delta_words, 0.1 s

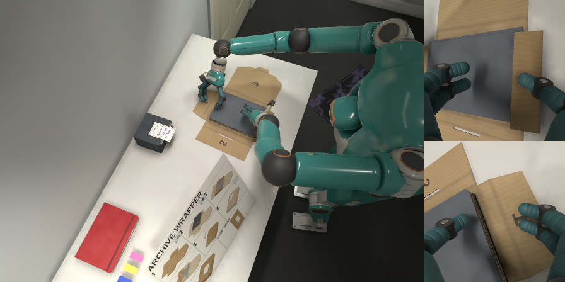R -29 1212 768, -23 80 -56, -67 29 69, 60, tips 0 -39 137, 12 37 138, -12 39 138. L 155 1184 686, -8 80 60, 83 39 -41, 59, tips 0 38 136, 12 -38 138, -12 -37 138. Base. Camera 1239, -2 90 44, 100 2 0

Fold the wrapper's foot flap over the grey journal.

R right 5 down 13 tipnear 1 tipright 2 open 5t500499500i500500500m500510503 L left 6 down 7 tipaway 0 close 2t500498500i500501500m500500500 B500500500
